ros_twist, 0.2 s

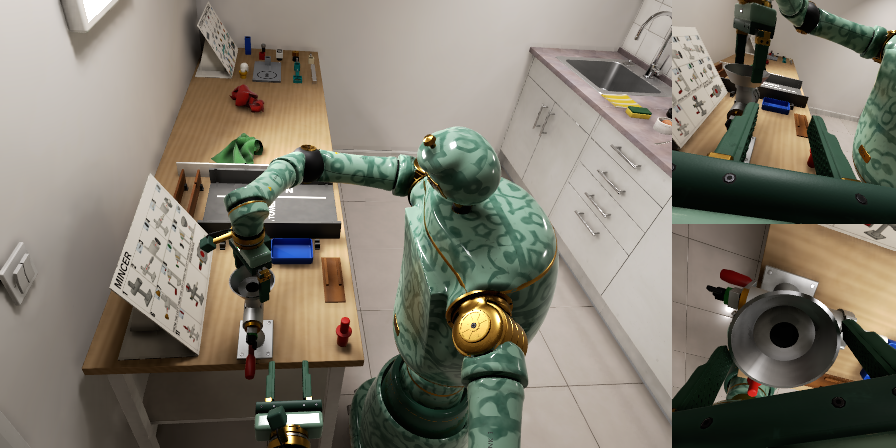R 516 -9 1042, -1 0 -100, 51 -86 0, 110. L 432 232 1060, 1 -100 0, -100 -1 0, 50. Base. Camera 440 691 1811, -11 -75 -65, -99 7 8

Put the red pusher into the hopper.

right_twist: {linear: {x: -0.002, y: -0.001, z: 0.098}, angular: {x: 0.00, y: 0.00, z: 0.00}}
right_gripper: {position: 0.110}
left_twist: {linear: {x: 0.000, y: 0.000, z: 0.000}, angular: {x: 0.00, y: 0.00, z: 0.00}}
left_gripper: {position: 0.050}
cmd_vel: {linear: {x: 0.000, y: 0.000}, angular: {z: 0.00}}
